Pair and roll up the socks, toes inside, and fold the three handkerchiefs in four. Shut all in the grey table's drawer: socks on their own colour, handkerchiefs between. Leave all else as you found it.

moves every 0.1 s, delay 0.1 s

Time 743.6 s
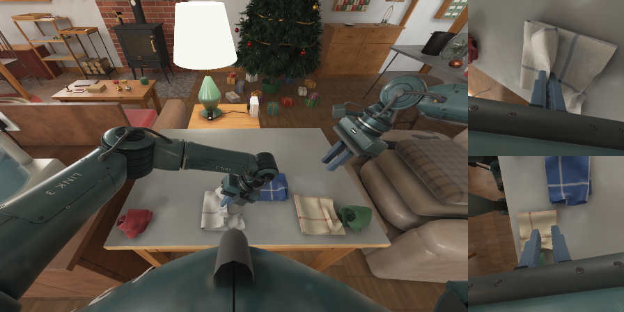C545 R565588328466594497491500600018e626526269 L492630320447585499585553500003e452556307 E500545

L505508500501500504500e516501497
L504507500500500503500e512503497
L503506500500500502500e510503498
hold
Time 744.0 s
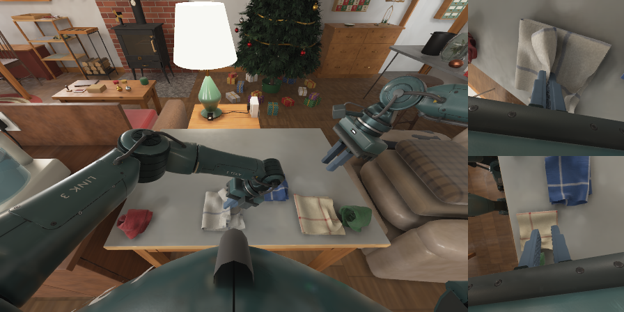C545 R565588328466594497491500600018e626526269 L494633320443582500582557501003e457557306 E500545

L500501500500500501500
L500500500
hold
hold
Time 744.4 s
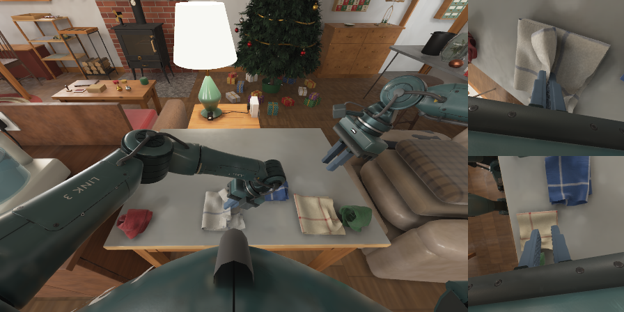C545 R565588328466594497491500600018e626526269 L494633320442582500582558501003e459557306 E500545

hold
L501500500500500492540
L502500500500500484540
L502499501500500482540
L503499501500500484540
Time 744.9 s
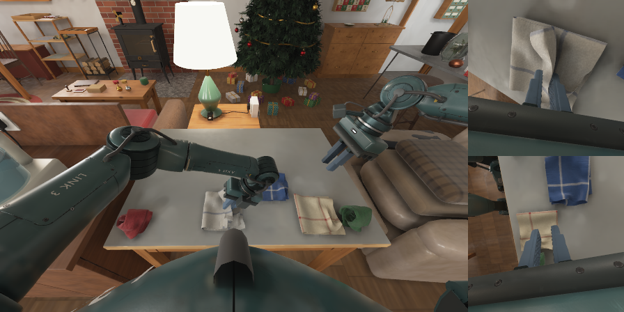C545 R565588328466594497491500600018e626526269 L495633320455589500589545500017e452556307 E500545

L505499500500500485540
L505498500500500485540
L503498500500500488500
L503499500500500491500
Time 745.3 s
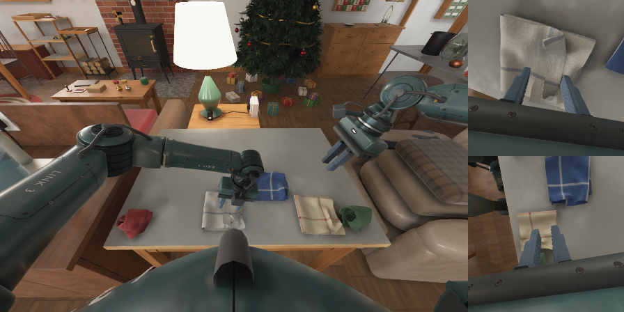C545 R565588328466594497491500600018e626526269 L496632320477597500597523501053e440555308 E500545

L502500500500500495500
hold
hold
L498495501500500498500
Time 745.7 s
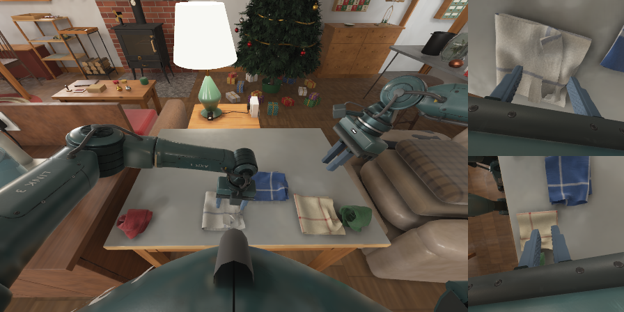C545 R565588328466594497491500600018e626526269 L497632320483598500598517500070e436556308 E500545

L496490502500500496500
L494489504500500494500
L492491505500500494500
L488494509500500493500
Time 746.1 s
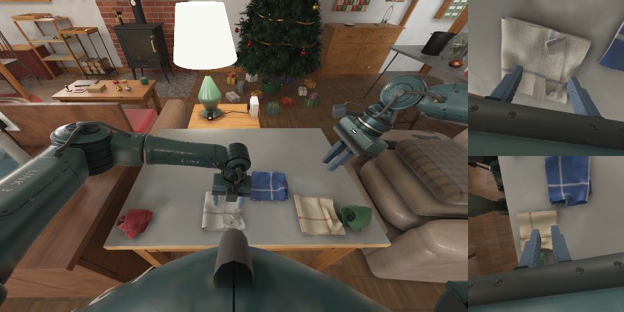C545 R565588328466594497491500600018e626526269 L495628321491600500600509500070e429554307 E500545

L483498514500500493500
L480501516500500493500
L482501515500500494500
L490501509
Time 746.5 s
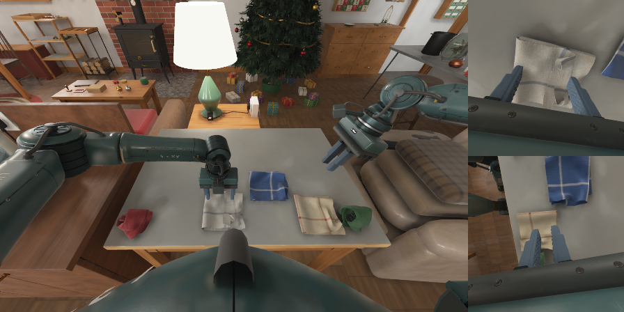C545 R565588328466594497491500600018e626526269 L488627327500600500600500500070e420553305 E500545

L497500503500500499500
hold
hold
L498501500500500499460
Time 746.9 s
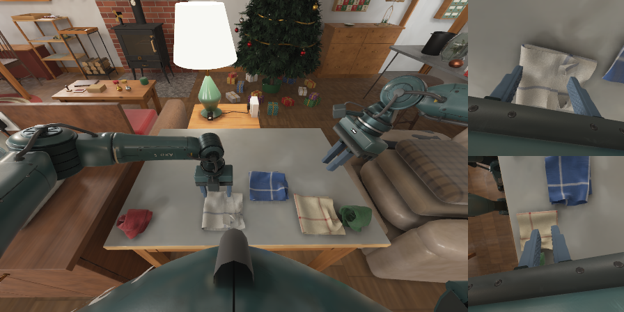C545 R565588328466594497491500600018e626526269 L486627328502600500600498500070e417553304 E500545

L496502500500500498460
L496503500500500498460
L497503500500500499460
L498504500500500500460
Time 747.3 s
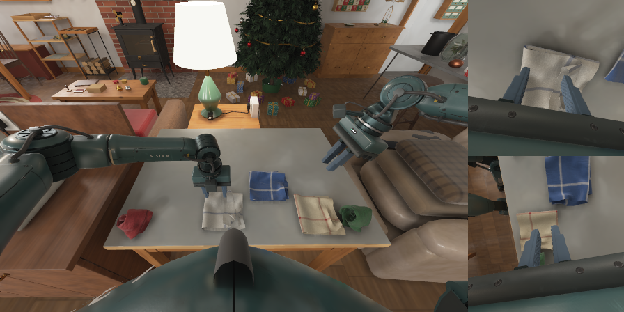C545 R565588328466594497491500600018e626526269 L485628329504600500600496500041e414554303 E500545

L499506499500500500467
L500506500
L500505500
L500503500
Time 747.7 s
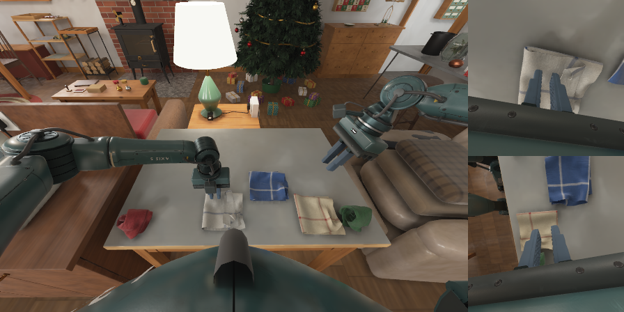C545 R565588328466594497491500600018e626526269 L484631328504600500600496500010e414555303 E500545

hold
hold
L500505500
L501509501
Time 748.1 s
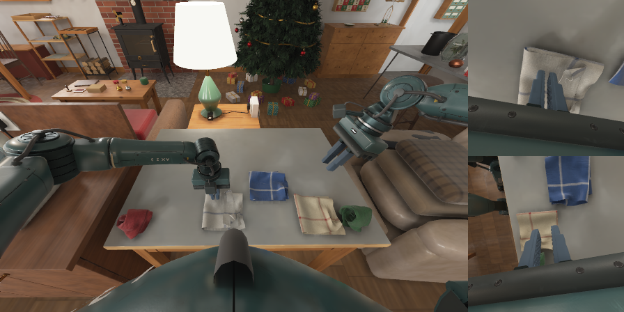C545 R565588328466594497491500600018e626526269 L484631328504600500600496500006e415555302 E500545

L501512501
L501511500
L501509500
L501506500
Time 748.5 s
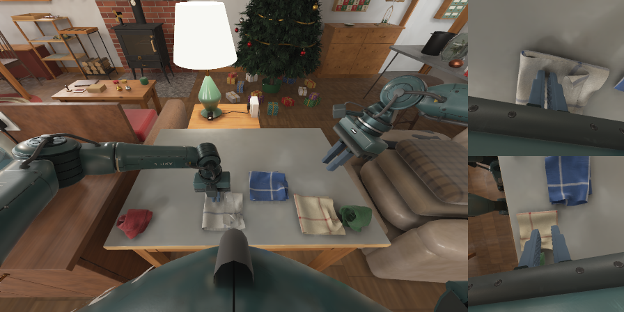C545 R565588328466594497491500600018e626526269 L485636329504600500600496500006e416558302 E500545

L500505500
L500504500
hold
hold
L502502500499500500540
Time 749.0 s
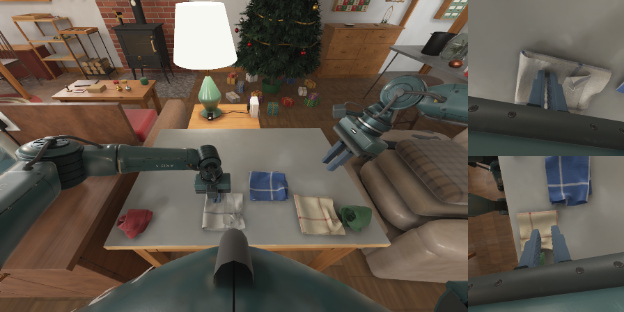C545 R565588328466594497491500600018e626526269 L485637329504600501600496500006e416559302 E500545

L505502500499500500540
L508502500500500500540
L509502500500500500540
L510502500500500500540
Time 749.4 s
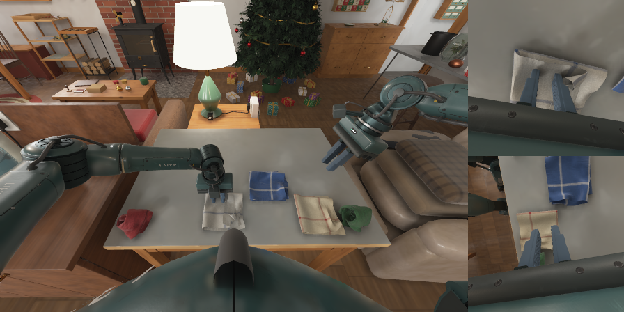C545 R565588328466594497491500600018e626526269 L487637329504600500600496500026e418559303 E500545

L511502500500500500540
L511502500500500500540
L511502500500500500540
L510502500500500499537
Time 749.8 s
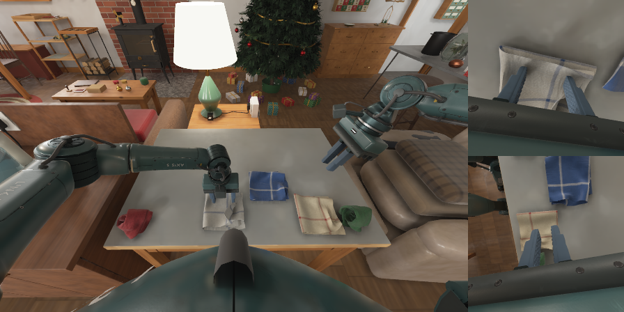C545 R565588328466594497491500600018e626526269 L492637329504600500600496500067e424560304 E500545

L510502500
L508502500
L505502500
L502502500
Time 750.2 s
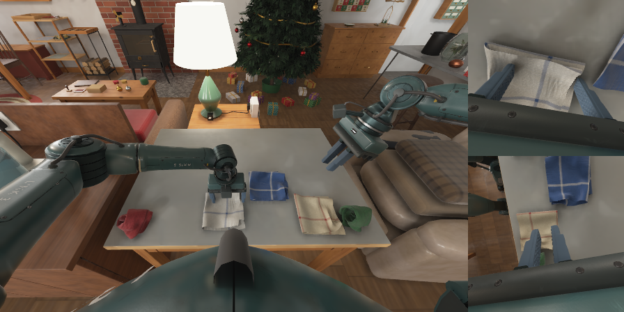C545 R565588328466594497491500600018e626526269 L496637329504600501600496500098e426560305 E500545

L501502500
hold
hold
L501495500
L501489500
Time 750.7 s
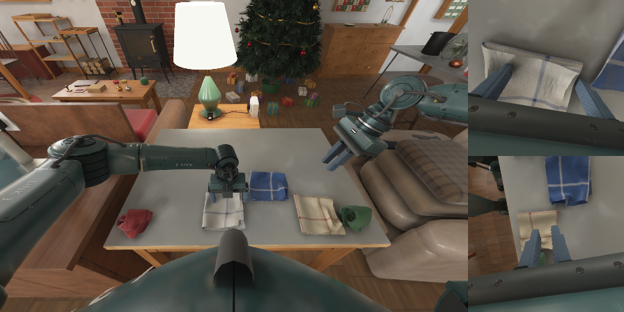C545 R565588328466594497491500600018e626526269 L497637329504600501600496500100e427560305 E500545

L500485500
L500486499
L500491500
hold
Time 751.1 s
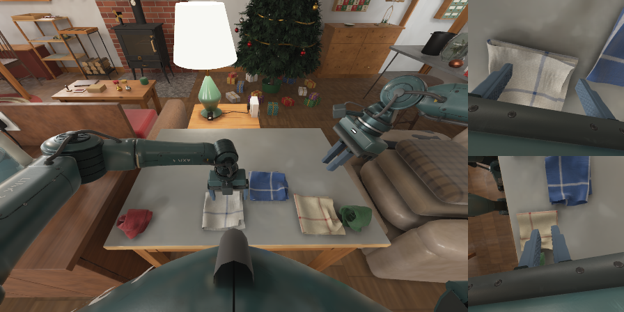C545 R565588328466594497491500600018e626526269 L497632329504600501600496500100e425558305 E500545

hold
hold
L509495507500499500460
L519490514500499500460
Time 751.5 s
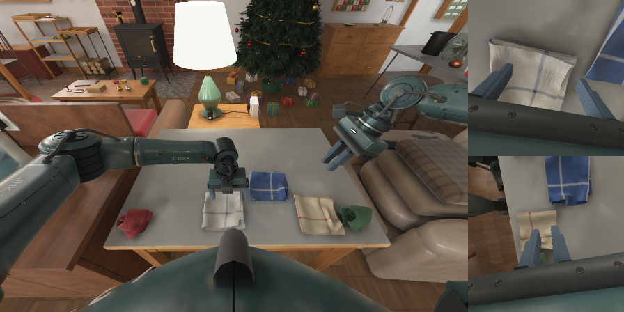C545 R565588328466594497491500600018e626526269 L497631329504600500600496500099e425557305 E500545

L525488518500500500460
L526490518500501500460
L525495517500500500463
L523501516
